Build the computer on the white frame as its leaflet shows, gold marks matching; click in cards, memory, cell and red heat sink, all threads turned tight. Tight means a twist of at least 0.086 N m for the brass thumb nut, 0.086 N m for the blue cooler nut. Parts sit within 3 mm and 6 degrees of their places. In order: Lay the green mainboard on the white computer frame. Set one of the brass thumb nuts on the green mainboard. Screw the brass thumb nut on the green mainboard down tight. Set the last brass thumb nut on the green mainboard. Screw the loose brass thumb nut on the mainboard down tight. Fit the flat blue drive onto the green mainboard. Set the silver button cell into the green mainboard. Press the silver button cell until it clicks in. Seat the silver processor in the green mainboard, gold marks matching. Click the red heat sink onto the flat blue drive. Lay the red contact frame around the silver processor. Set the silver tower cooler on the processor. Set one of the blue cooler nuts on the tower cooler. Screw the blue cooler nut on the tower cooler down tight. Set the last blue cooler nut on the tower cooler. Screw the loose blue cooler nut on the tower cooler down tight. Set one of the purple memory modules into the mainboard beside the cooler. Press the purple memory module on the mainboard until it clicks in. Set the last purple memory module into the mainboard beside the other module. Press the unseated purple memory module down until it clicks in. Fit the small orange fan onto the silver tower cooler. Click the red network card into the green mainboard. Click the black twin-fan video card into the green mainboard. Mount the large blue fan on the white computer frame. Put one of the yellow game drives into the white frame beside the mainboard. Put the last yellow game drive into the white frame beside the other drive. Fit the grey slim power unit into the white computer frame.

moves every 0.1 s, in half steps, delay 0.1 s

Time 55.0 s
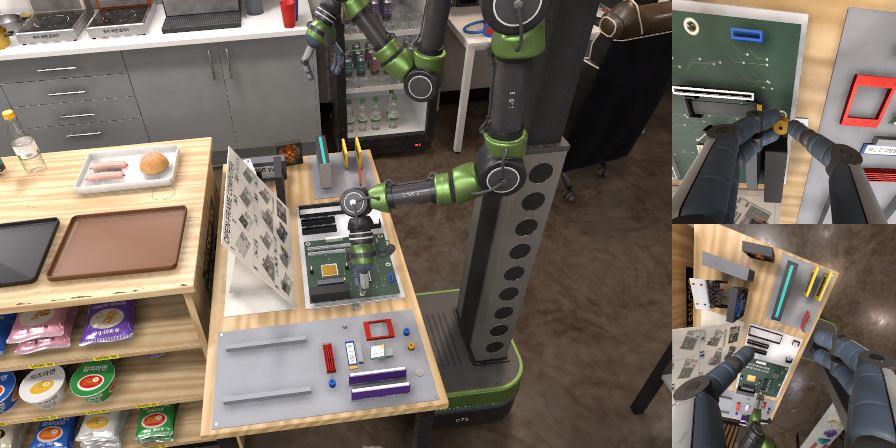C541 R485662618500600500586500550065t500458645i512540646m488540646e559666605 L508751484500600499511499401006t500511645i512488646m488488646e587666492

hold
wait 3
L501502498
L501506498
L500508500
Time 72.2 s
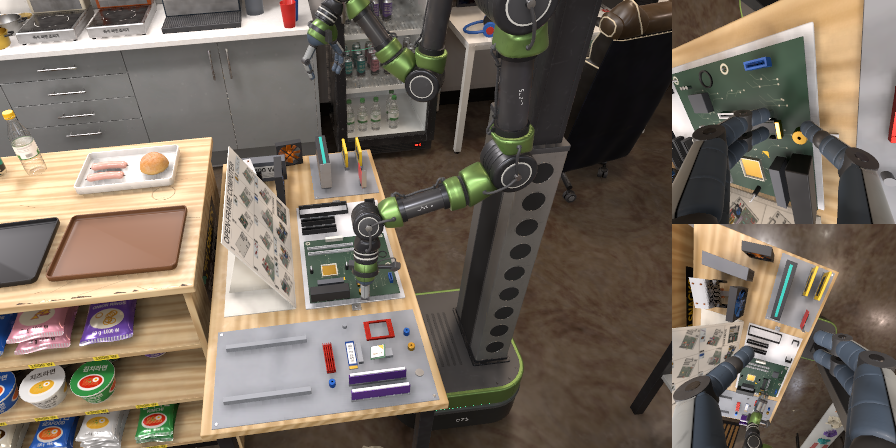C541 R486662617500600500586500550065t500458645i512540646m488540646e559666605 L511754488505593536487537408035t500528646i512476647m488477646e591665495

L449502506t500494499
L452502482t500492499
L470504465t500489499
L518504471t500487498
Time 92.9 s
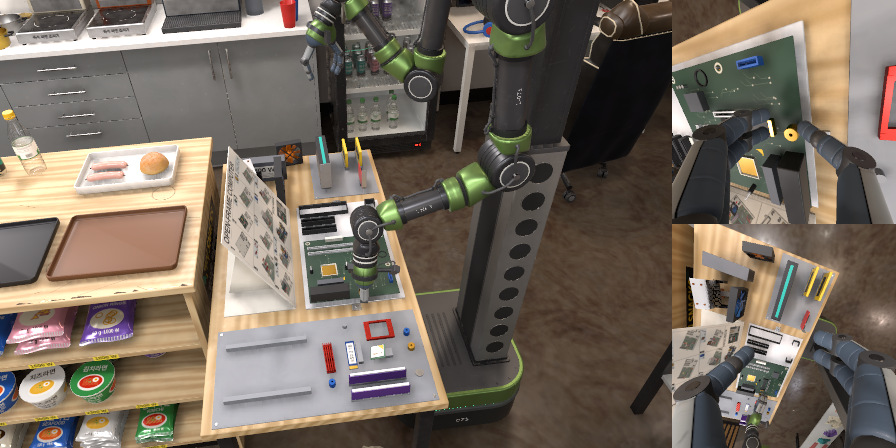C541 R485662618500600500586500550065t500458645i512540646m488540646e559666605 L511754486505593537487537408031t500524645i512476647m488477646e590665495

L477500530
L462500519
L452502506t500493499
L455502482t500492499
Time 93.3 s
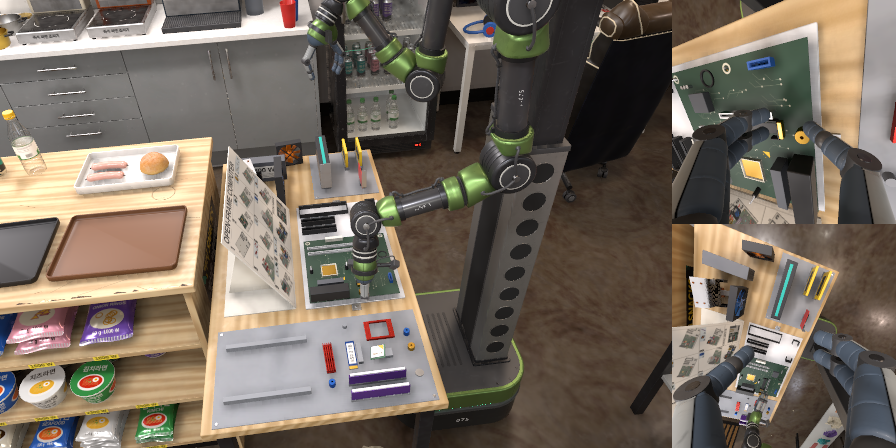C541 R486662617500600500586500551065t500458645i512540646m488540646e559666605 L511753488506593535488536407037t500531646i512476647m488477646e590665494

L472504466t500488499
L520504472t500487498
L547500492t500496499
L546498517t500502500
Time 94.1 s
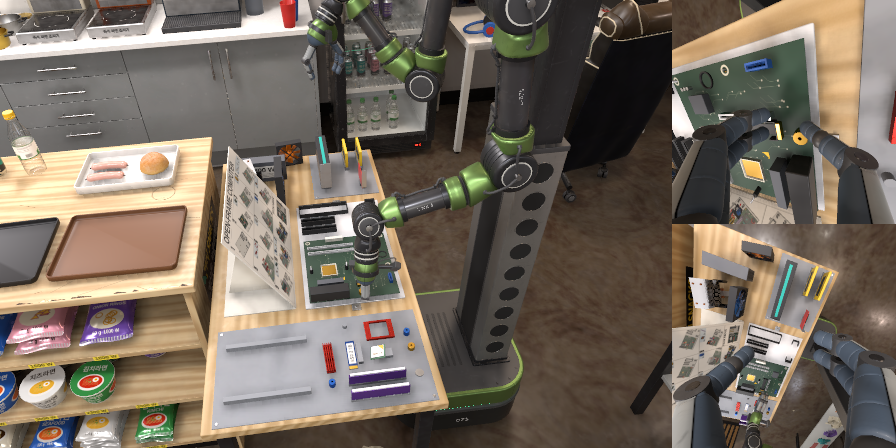C541 R486662617500600500586500550065t500458645i512540646m488540646e559666605 L512754488505593536487537408035t500528646i512476647m488477646e591665495

L450500505t500495500
L453500481t500493500
L464500464t500492500
L510504473t500489498
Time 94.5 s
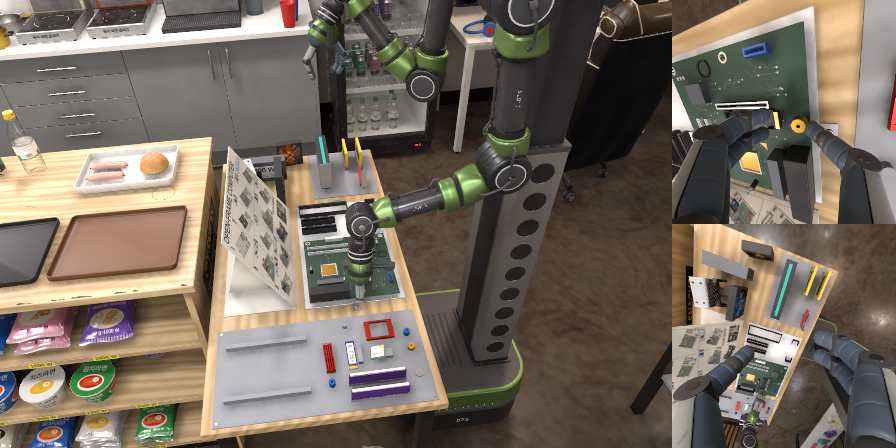C541 R486662617500600500586500550065t500458645i512540646m488540646e559666605 L507753487504593536488537408036t500529646i512476647m488477646e587666494

L543502491t500494499
L544498515t500500499
L523498531t500502500
L497498536t500501500
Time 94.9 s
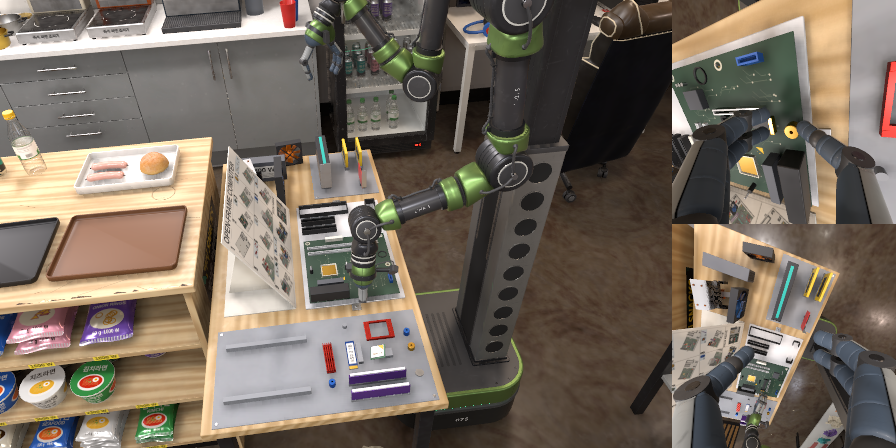C541 R485662618500600500586500550065t500458645i512540646m488540646e559666605 L510754486505593537487537408031t500524645i512476647m488477646e590665495

L478500531t500499500
L462500519
L450500505t500494499
L453502481t500493499
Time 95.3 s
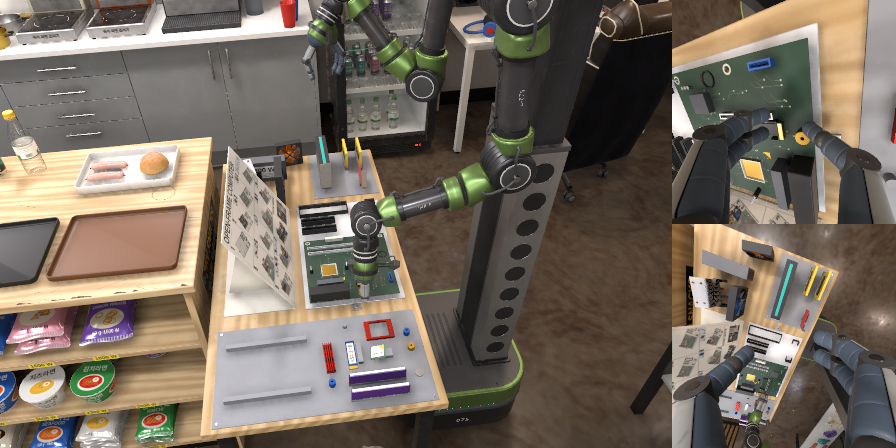C541 R486662617500600500586500551065t500458645i512540646m488540646e559666605 L511754488506593536488536408036t500529646i512476647m488477646e590665494

L465500465t500492499
L511504474t500489499
L545500492
L544498515t500501500
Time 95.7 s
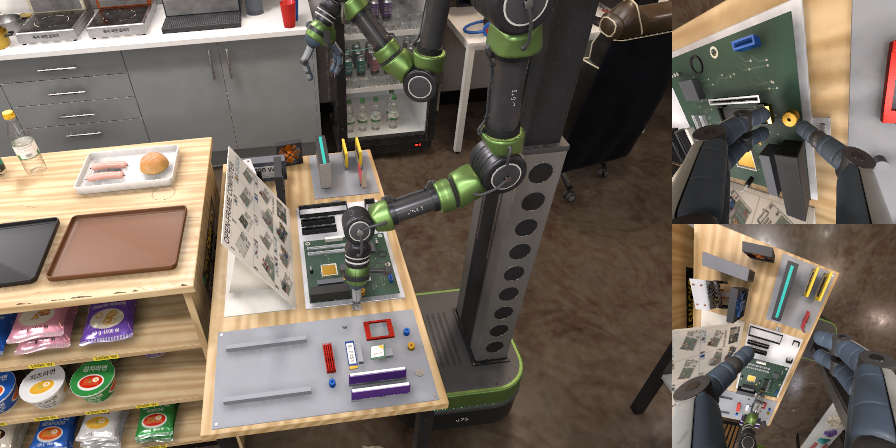C541 R484663618500600500586500550065t500458645i512540646m488540646e559666605 L507754485505593537487537408028t500522645i512476647m488477646e586666494

L523498531
L497498536t500501500
L477500530
L461500518
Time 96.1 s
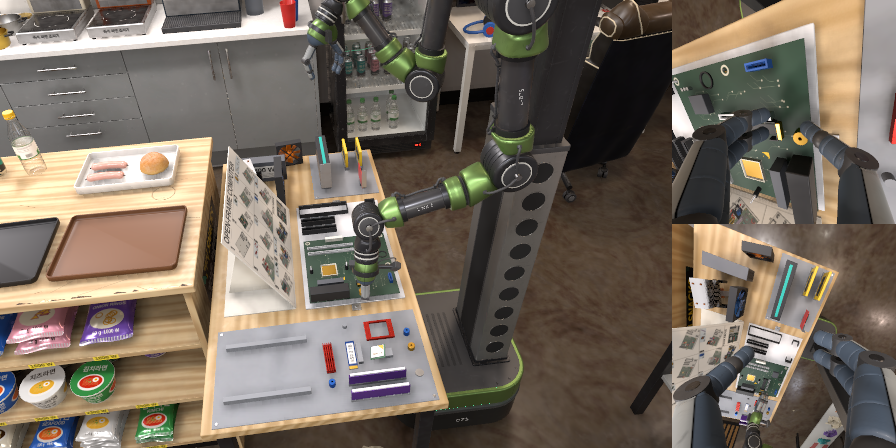C541 R486662617500600500586500550065t500458645i512540646m488540646e559666605 L512754488505593536487537408034t500527646i512476647m488477646e591665495

L450500505t500495499
L453500481t500494499
L459500460t500494500
L476502466t500490499
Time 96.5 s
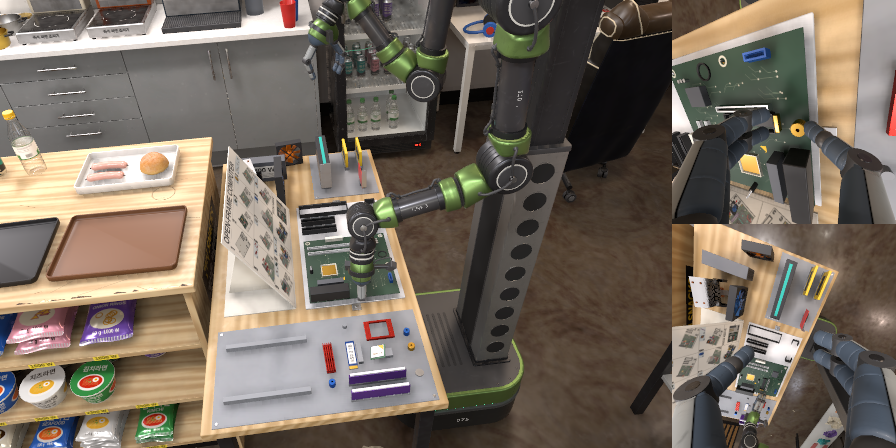C541 R486662617500600500586500550065t500458645i512540646m488540646e559666605 L507753487504593536488537408036t500529646i512476647m488477646e587665494

hold
L504498490t500500499
Lt500502500
hold
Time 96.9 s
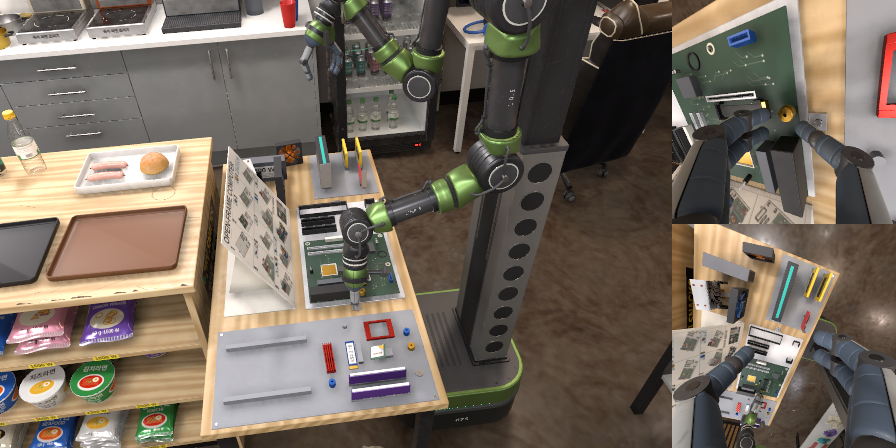C541 R484663618500600500586500550065t500458645i512540646m488540646e559666605 L505754484505593537487537408028t500522645i512476647m488477646e585666494

Lt500502501
hold
hold
hold
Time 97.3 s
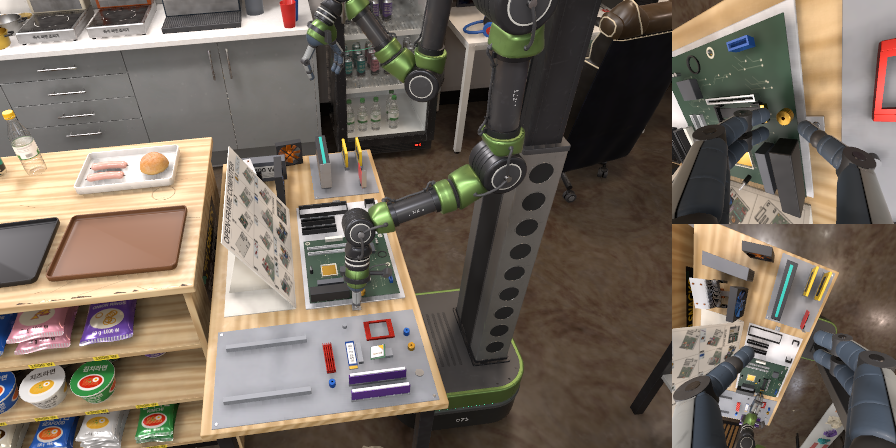C541 R485662618500600500586500550065t500458645i512540646m488540646e559666605 L506754483505593537486537408031t500524646i512476647m488477646e585666494

hold
hold
hold
hold
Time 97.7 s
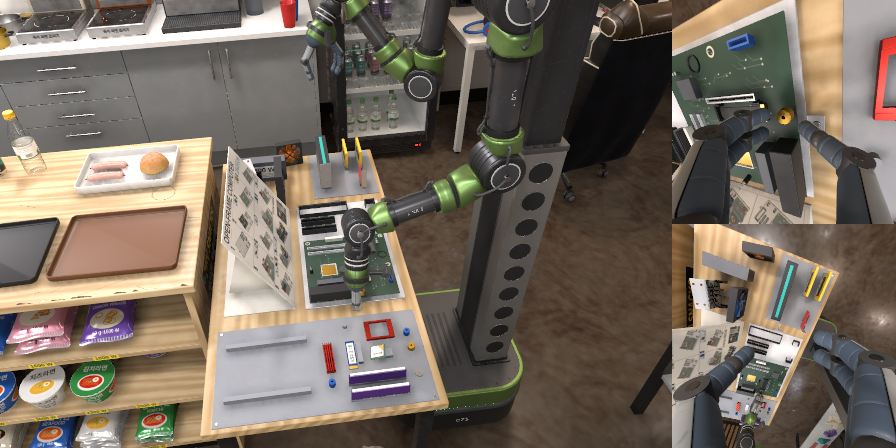C541 R485662618500600500586500550065t500458645i512540646m488540646e559666605 L506754483505593537487537408031t500524646i512476647m488477646e585666494

L503500502491492499500t500495500i500505500m500504501
L505502503482482498500t500494500i500506500
L507504504472472499500t500494500i500506500m500505500
L509504505468466499500t500496499i500503499
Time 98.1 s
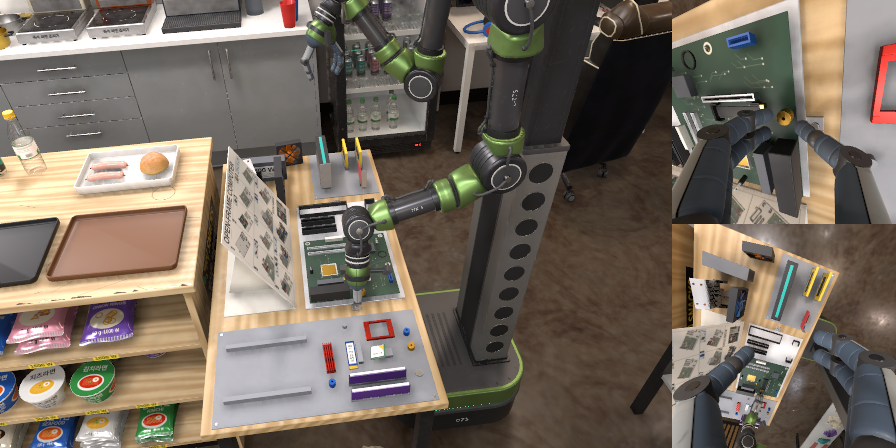C541 R485662618500600500586500550065t500458645i512540646m488540646e559666605 L506754483503595532492532405023t500520646i512481647m488479647e586666494

L509504508463462499500t500489496i500509497m500509497
L509504508463462499500t500499500i500501500m500502500
L506504506466466498500t500502501
L507504504473472498500t500504501m500498501
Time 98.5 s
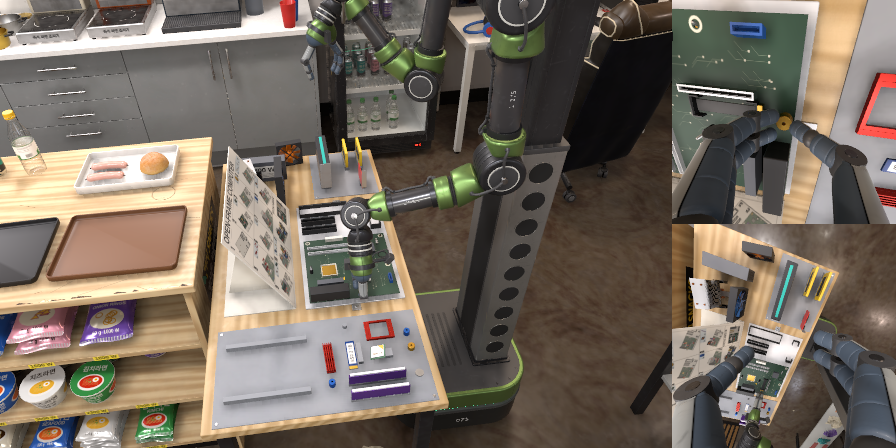C541 R485662618500600500586500550065t500458645i512540646m488540646e559666605 L507755484499599512513512402013t500515645i512486646m488485646e586666493

L505504503480480497500
L503502502487486499500
Lt500499500
Lt500499500
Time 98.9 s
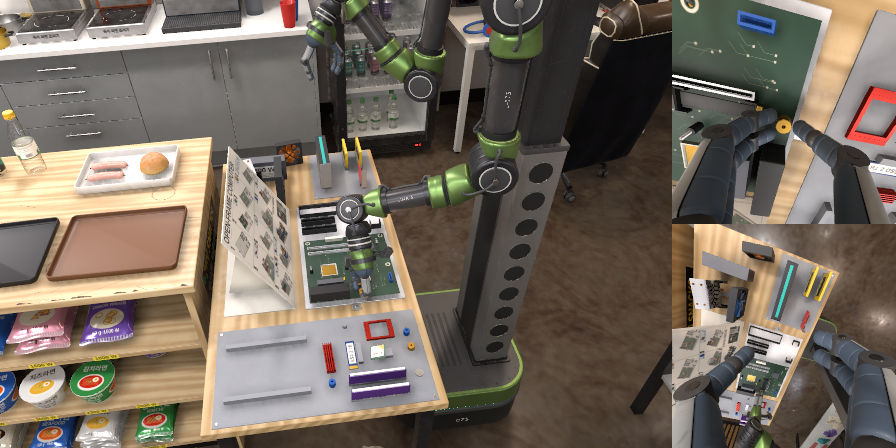C541 R485662618500600500586500550065t500458645i512540646m488540646e559666605 L507756484500600500525500403018t500518645i512484647m488484647e582666492

hold
hold
Lt500495500i500505500m500505500
hold
Lt500498500i500506500m500505500
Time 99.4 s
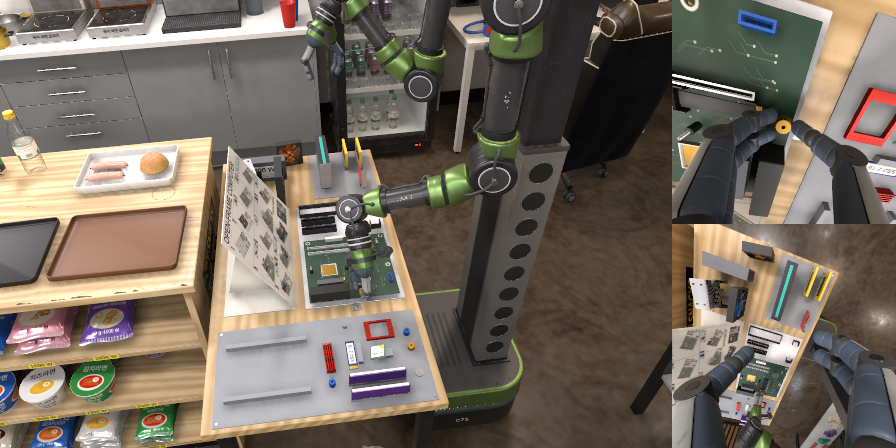C541 R485662618500600500586500550065t500458645i512540646m488540646e559666605 L508756484500600499525499403014t500516646i512486647m488485647e582666492

Lt500501500i500506500m500505500
Li500501500m500505500
Li500500499m500505500
L503500499m500506500
Lt500494498i500506498m500504498
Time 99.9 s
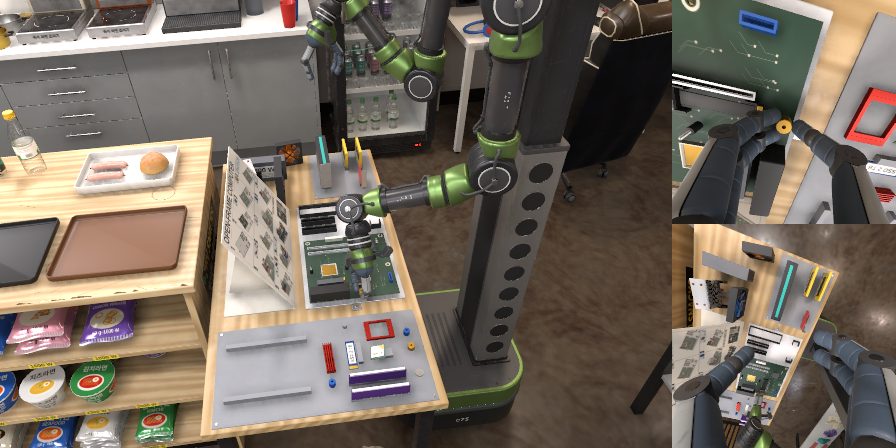C541 R485662618500600500586500550065t500458645i512540646m488540646e559666605 L507756484500600500525500403011t500517646i512488647m488491647e582666492

Lt500486494i500512496m500509495
Li500512496m500509495
Lt500486494i500512495m500510495
Lt500486494i500513495m500511495
hold
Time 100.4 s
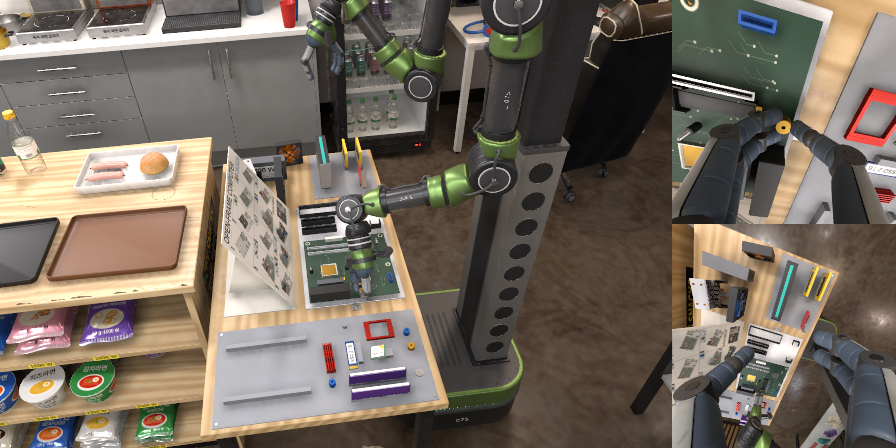C541 R485662618500600500586500550065t500458645i512540646m488540646e559666605 L508756484500600500525500403007t500515645i512490647m488492646e582666492

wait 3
L503498499
hold
hold
L504496500500508500500
L504496500500516500500
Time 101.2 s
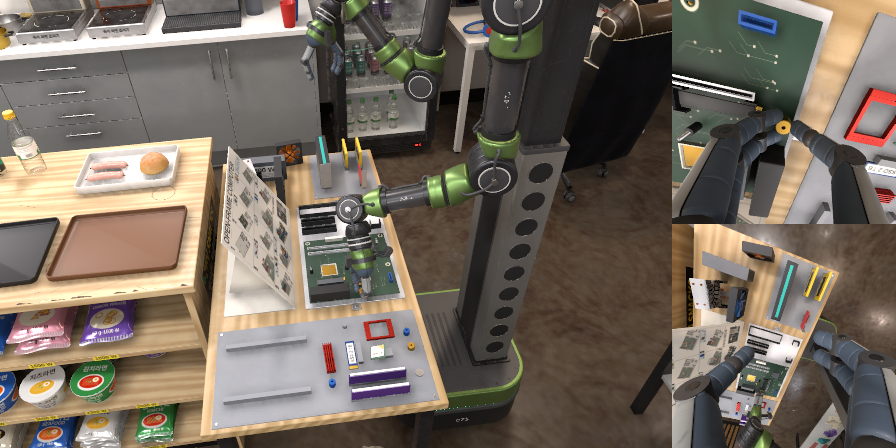C541 R485662618500600500586500550065t500458645i512540646m488540646e559666605 L508756484500600500525500403007t500515645i512490647m488492646e582666492

L504496500500522500500t500485494i500514494
L504496500500524500500t500483493i500515493m500513494
L504496500500526500500t500481491i500517492m500514493
L503496499500526500500t500480491m500515493
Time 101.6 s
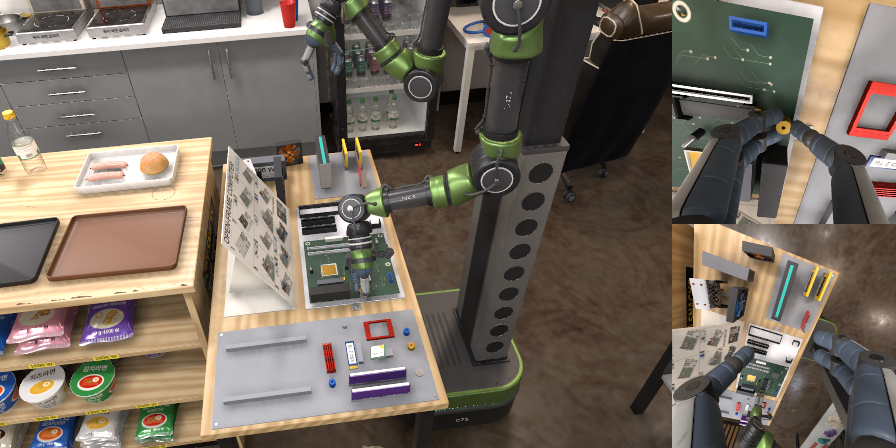C541 R485662618500600500586500550065t500458645i512540646m488540646e559666605 L508756484500600500515500401006t500514645i512491647m488492646e584666492

L503496499500524500500i500517492
L504496500500524500500t500481491
L504496500500524500500
L504496500500524500500
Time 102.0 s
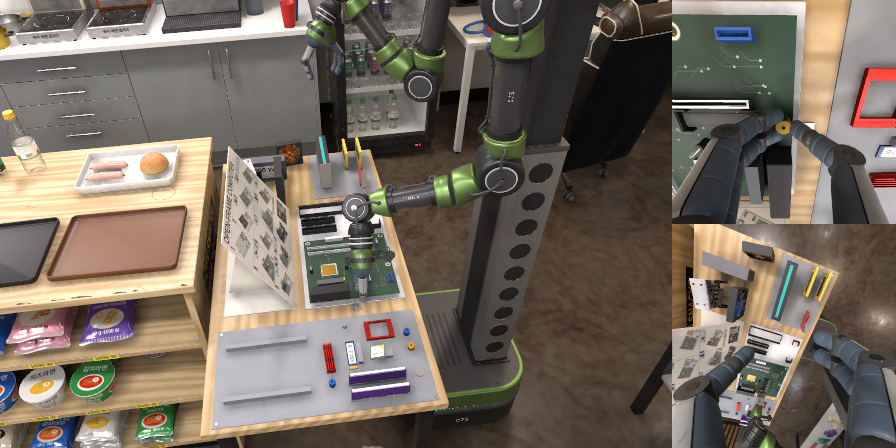C541 R485662618500600500586500550065t500458645i512540646m488540646e559666605 L508756484500600500501500400006t500514645i512491646m488492646e586666492

L503496499500524500500
L503496499500524500500
L504496500500522500500
L504496500500516500500
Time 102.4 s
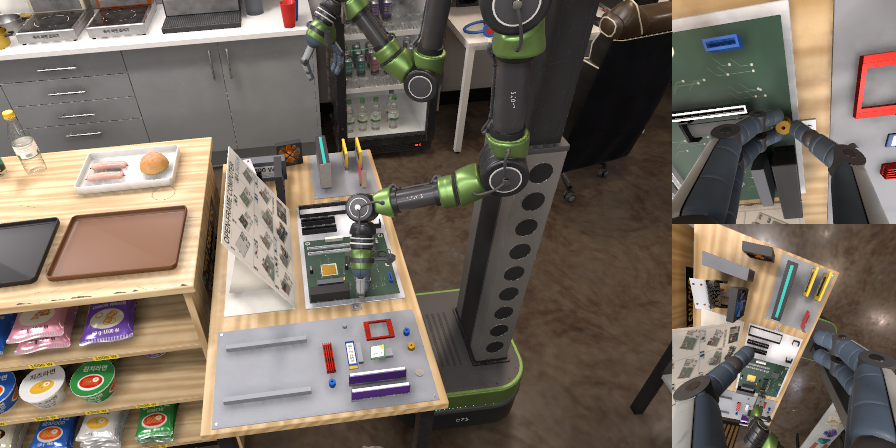C541 R485662618500600500586500550065t500458645i512540646m488540646e559666605 L508756484500600500488500401006t500514645i512491646m488492646e588665491

L504496500500510500500
hold
hold
hold
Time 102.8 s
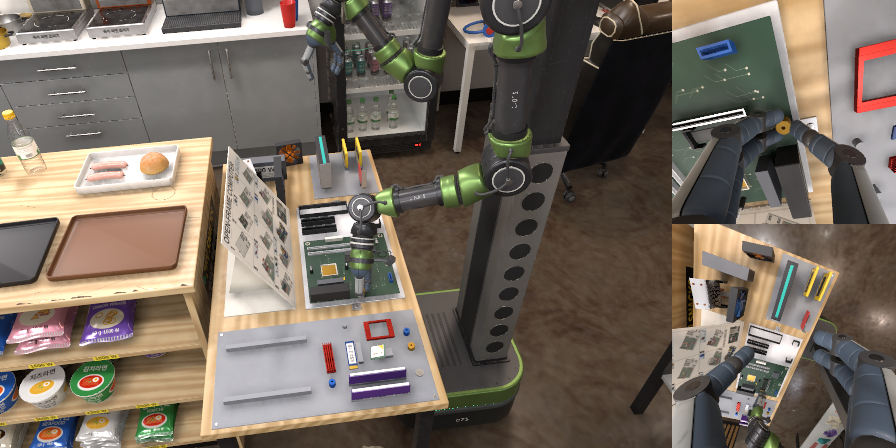C541 R485662618500600500586500550065t500458645i512540646m488540646e559666605 L508756484500600500480500402006t500514645i512491646m488492646e590665491

L504496500500508500500
L503496499500516500500
L503496499500520500500
L504496500499518502500
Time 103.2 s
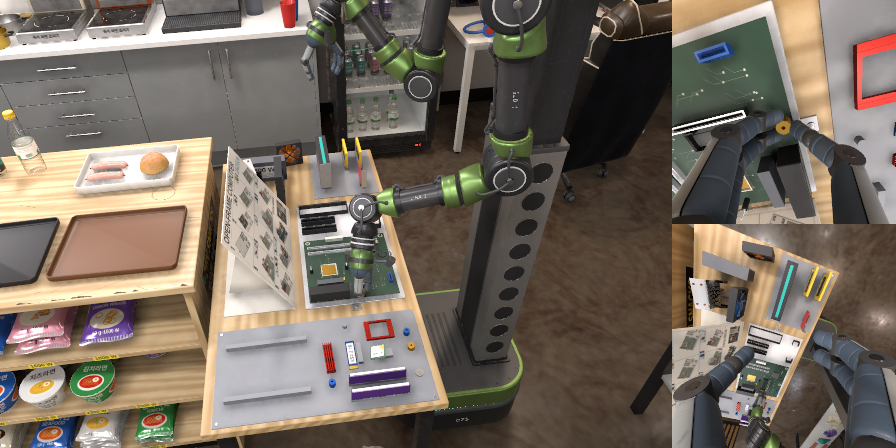C541 R485662618500600500586500550065t500458645i512540646m488540646e559666605 L508756484501600500475501403006t500514645i512491646m488492646e590665491

L504496500499514502500i500518491
hold
L503496499500506500500
L503496499500504500500
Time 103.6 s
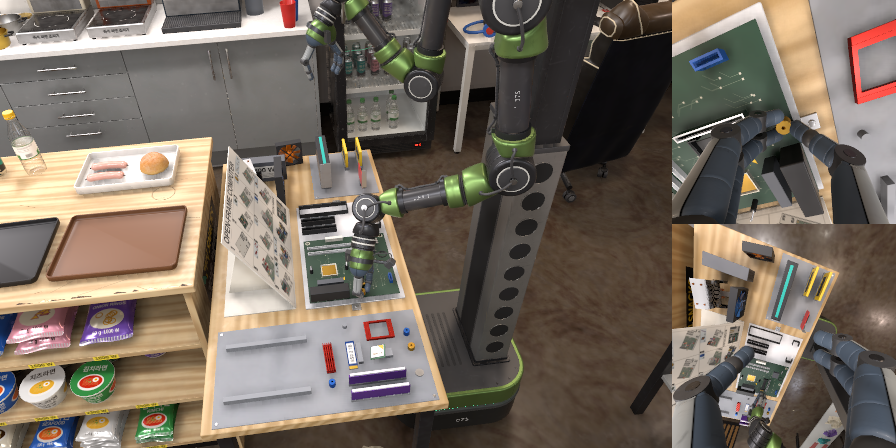C541 R485662618500600500586500550065t500458645i512540646m488540646e559666605 L508756484500600500468500405006t500514645i512491646m488492646e592665491

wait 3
Lt500490496i500509496m500508497
Lt500501500i500501500m500501500
Lt500502500i500499500m500499500
Lt500502500i500498500m500497500
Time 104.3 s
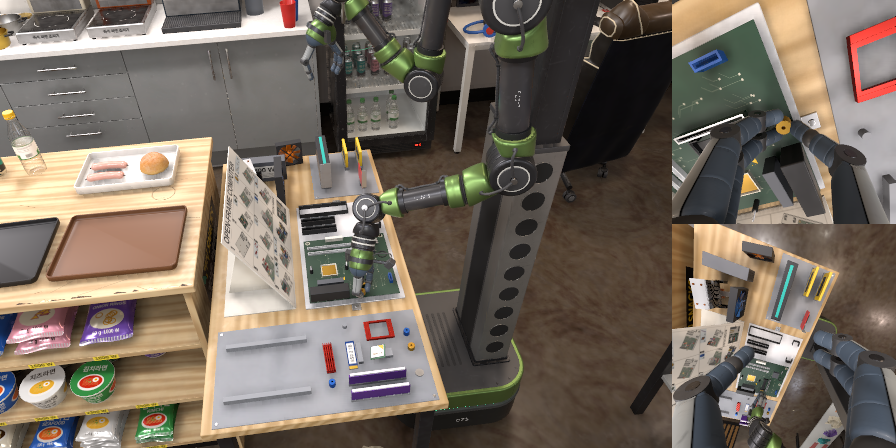C541 R485662618500600500586500550065t500458645i512540646m488540646e559666605 L508756484500600500467500406007t500515645i512490647m488492647e592665491

Lt500503499i500497499m500496499
Lt500508500i500490499m500488499
L503500499t500509500i500488500m500485499
Lt500505501
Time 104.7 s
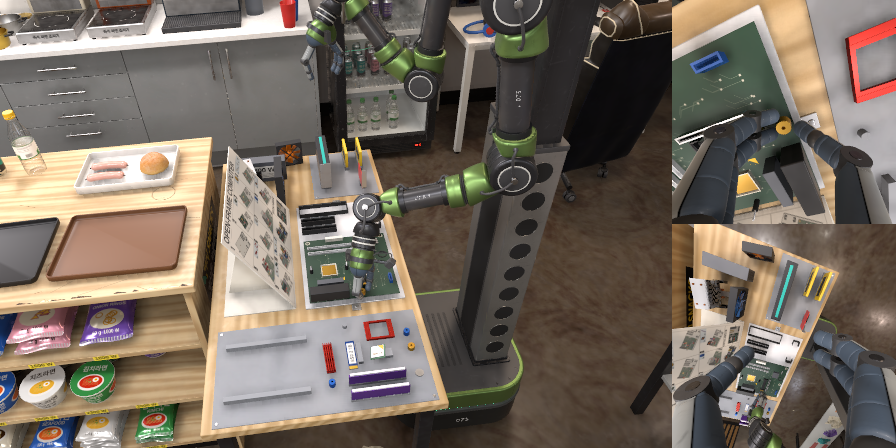C541 R485662618500600500586500550065t500458645i512540646m488540646e559666605 L508755484500600500467500406021t500521645i512484646m488484646e592665491

Li500495501m500492501
Lt500499500i500499500m500491502
L501496503506498499500t500499500
L500494500515494498500m500490503
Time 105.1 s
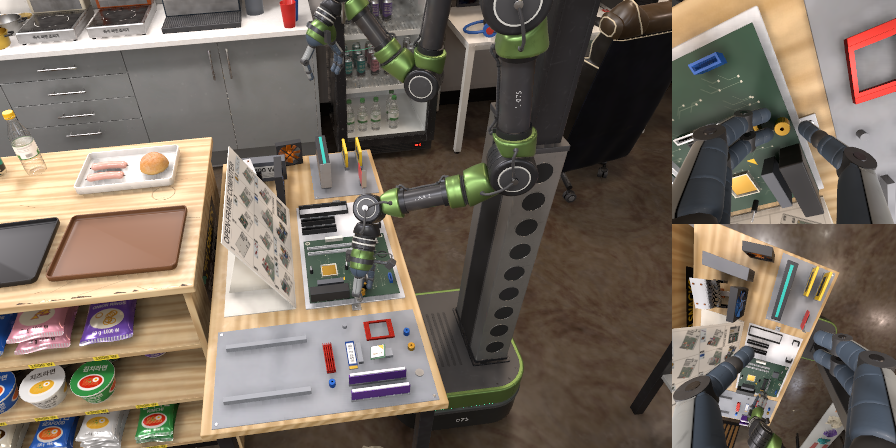C541 R485662618500600500586500550065t500458645i512540646m488540646e559666605 L508756484500600500467500406028t500524645i512477647m488482645e592665491

L501492498525488494500m500489503
L501492494534482490500
L500492493540480489500m500492502
L501492491541478490500m500498501
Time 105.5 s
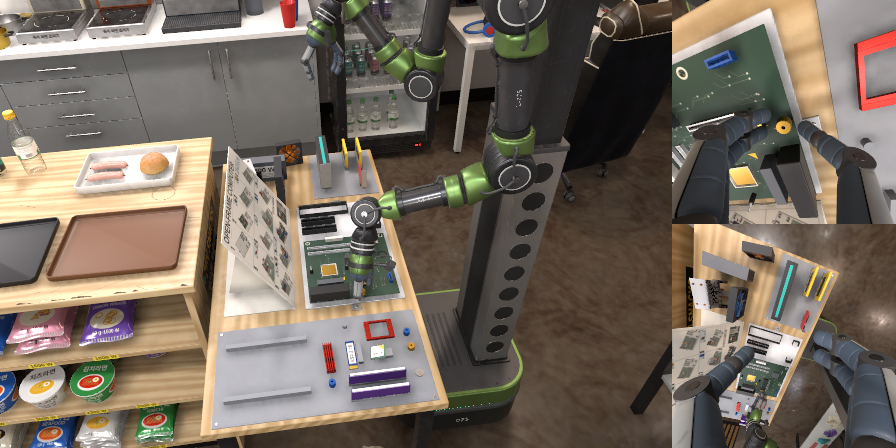C541 R485662618500600500586500550065t500458645i512540646m488540646e559666605 L508755484503599515474515405032t500524645i512477647m488473647e592665492

L498492492537482492500m500504499
L491494495528486493500m500506499
L489496495517492496500
L492498498
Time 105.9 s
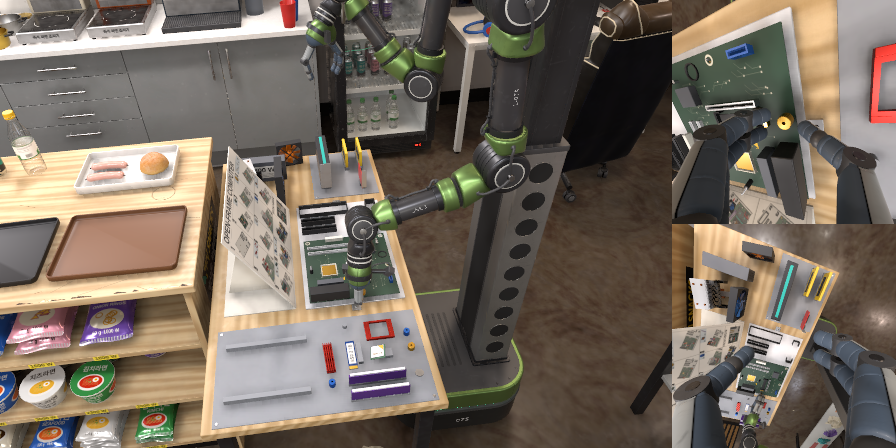C541 R485662618500600500586500550065t500458645i512540646m488540646e559666605 L507753483505594535485535408031t500524645i512477647m488475647e587665495

hold
hold
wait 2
L526500507
L547500515
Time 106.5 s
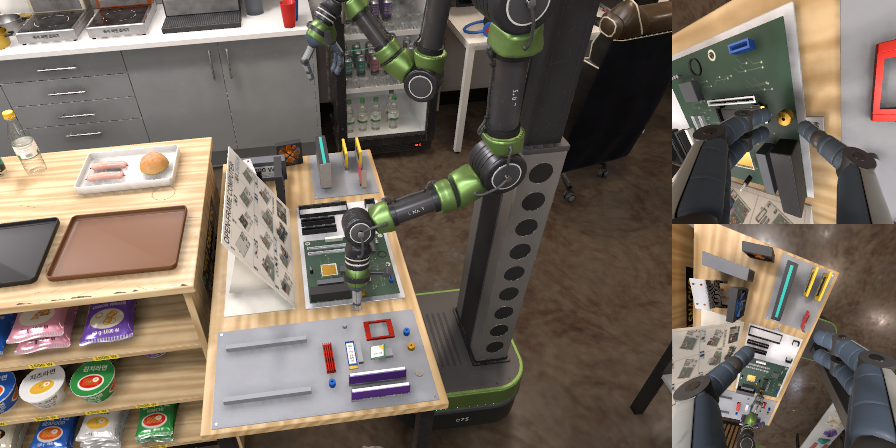C541 R485662618500600500586500550065t500458645i512540646m488540646e559666605 L506753483506593537486537408030t500524645i512477647m488477647e585666494

L543500526
L518498535
L492498535
L481500531
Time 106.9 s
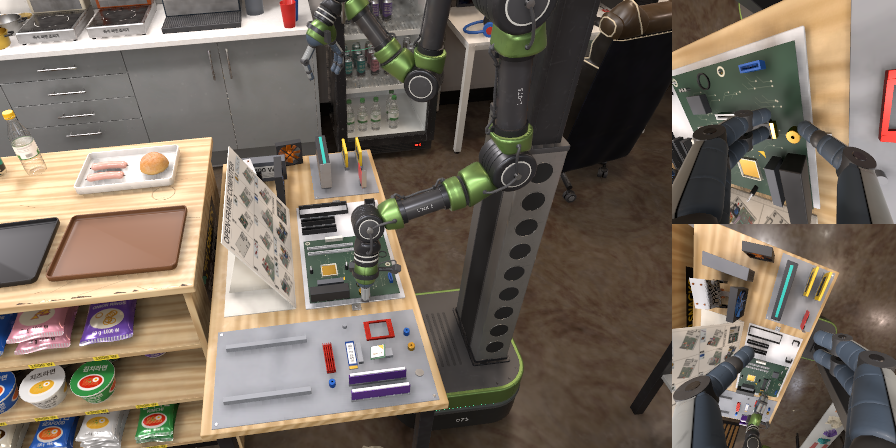C541 R485662618500600500586500550065t500458645i512540646m488540646e559666605 L512753487505593537486537408030t500524645i512477647m488477647e591665495

L479500522
hold
L479498508t500497500
hold
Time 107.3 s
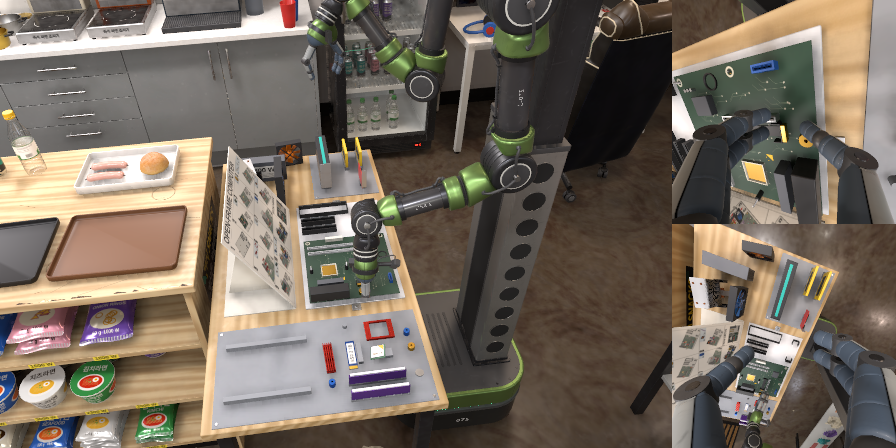C541 R486662617500600500586500551065t500458645i512540646m488540646e559666605 L512754490507593536487537408032t500526646i512477647m488477647e590665494

hold
L482500496t500495499
L484502488
L481502486t500495499
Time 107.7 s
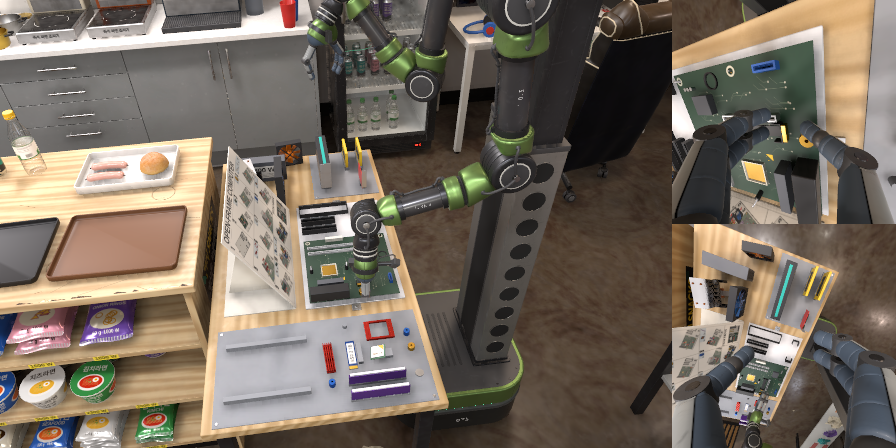C541 R486662618500600500586500550065t500458645i512540646m488540646e559666605 L512754490507593536488537408032t500526646i512477647m488477647e590665494

L477500488
L472498492
L469496497
L465496504t500502501
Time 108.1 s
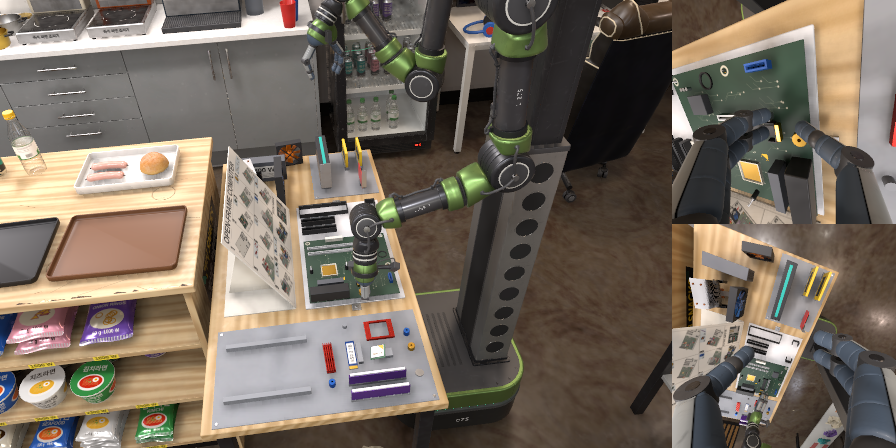C541 R485662618500600500586500550065t500458645i512540646m488540646e559666605 L512754488507593537488537408027t500521645i512477647m488477647e589665495

L463496507
L462496512501502506500t500502501
L463498515t500501501
L466500517t500498500
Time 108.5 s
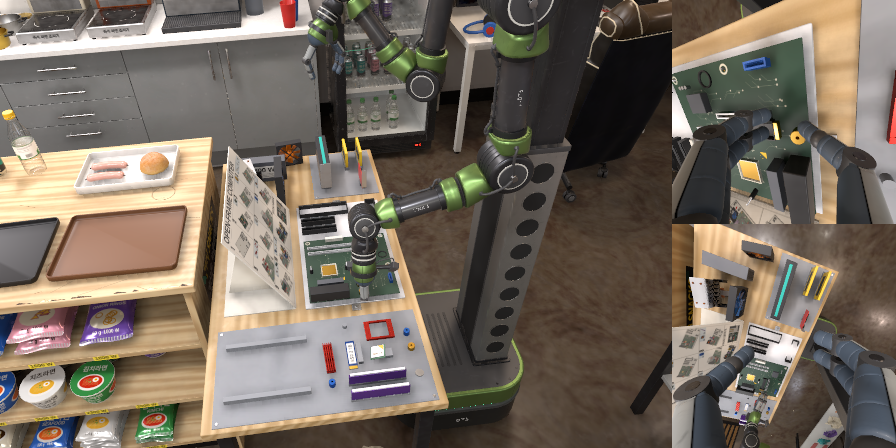C541 R486662617500600500586500550065t500458645i512540646m488540646e559666605 L511754487507593536488537408032t500526646i512477647m488477647e588665494

hold
Lt500489498
Lt500487498
Lt500485497
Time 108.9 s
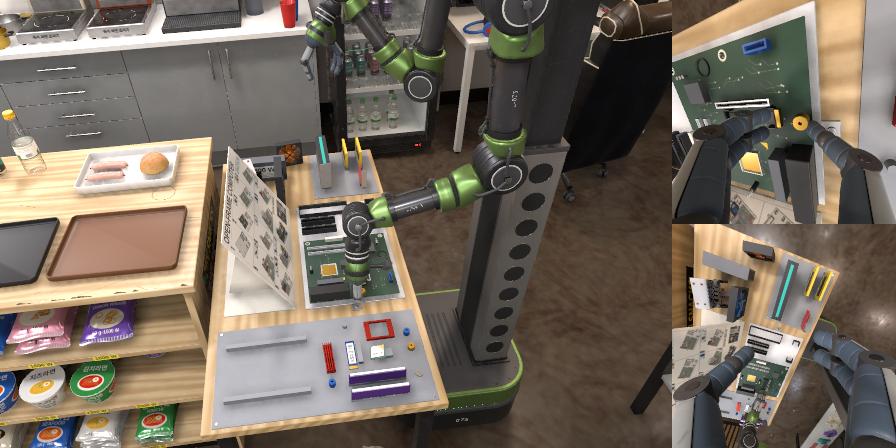C541 R485662617500600500586500550065t500458645i512540646m488540646e559666605 L507754488507593535487536407039t500533647i512477647m488477647e586666494

Lt500483497
Lt500482496
Lt500480496
L491500511t500479495
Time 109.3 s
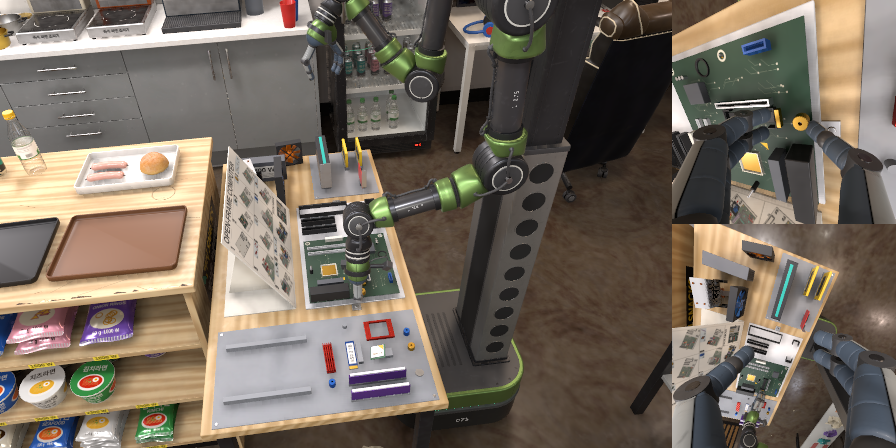C541 R485662617500600500586500550065t500458645i512540646m488540646e559666605 L507754488506593535487536407039t500533647i512477647m488477647e586666494

L485498509t500478495
L479498499t500477494
L480498483t500476494
L500498474t500477493
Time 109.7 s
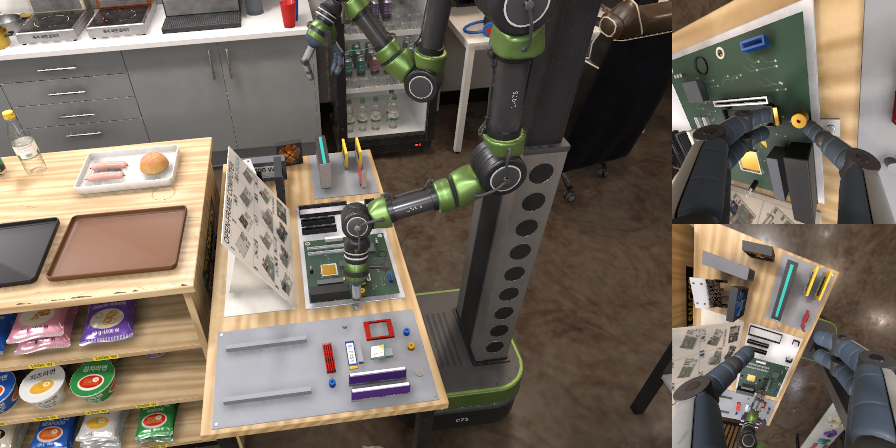C541 R485662617500600500586500550065t500458645i512540646m488540646e559666605 L506754487506593536487536408035t500529647i512477647m488477647e585666494

L538500469t500489496
L557500483t500508503
L563500508t500513504
L544502527t500514504
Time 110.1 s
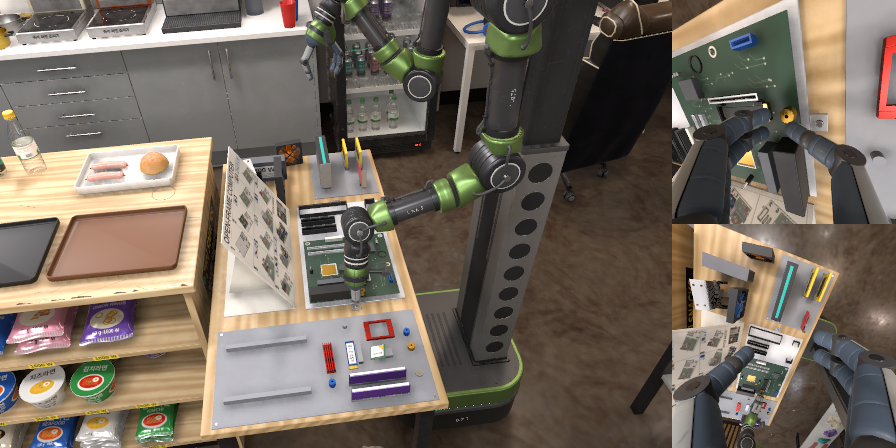C541 R484663618500600500586500550065t500458645i512540646m488540646e559666605 L507753484505593537486537408017t500511642i512477647m488477647e587666495

L510502530t500512503
L487500520t500505501
L476498509t500501500
L476498504
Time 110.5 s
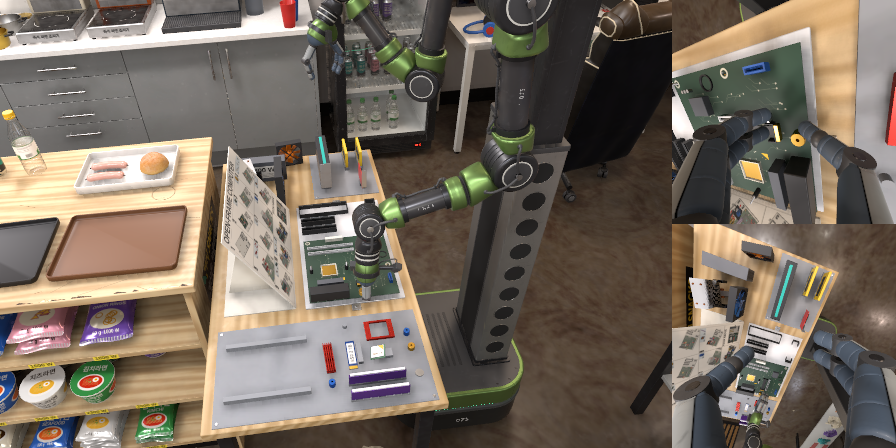C541 R486662618500600500586500550065t500458645i512540646m488540646e559666605 L512754487505593537486537408032t500526646i512477647m488477647e591665495

L475496503t500498500
L471496508t500497500
L470498514t500495499
L472500518t500492499
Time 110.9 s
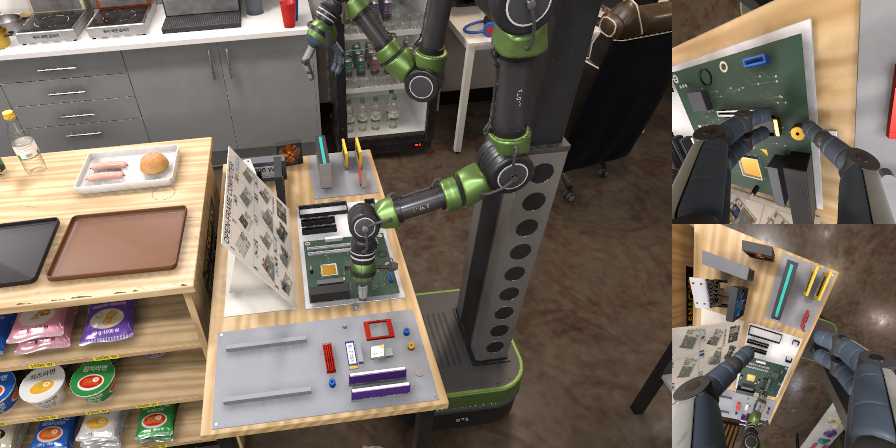C541 R485662617500600500586500550065t500458645i512540646m488540646e559666605 L510753487506593536487537408036t500530647i512477647m488477647e588665494

L475502518t500488498
L479502504t500485497
L481502481t500483497
L501500468t500482496
